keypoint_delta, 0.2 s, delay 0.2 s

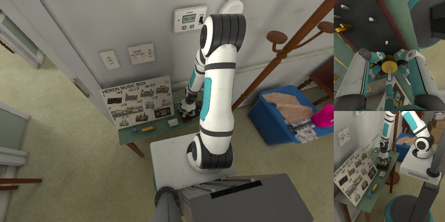R 148 857 455, 0 100 0, -90 0 -44, 46, tips 0 -31 147, 29 -9 147, 18 25 147, -18 25 146, -30 -9 146. Camera 915, 0 88 47, 100 0 0

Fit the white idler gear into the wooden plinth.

R508471505495499499504499501t500499500i500500500m500500499r500500500l500500500
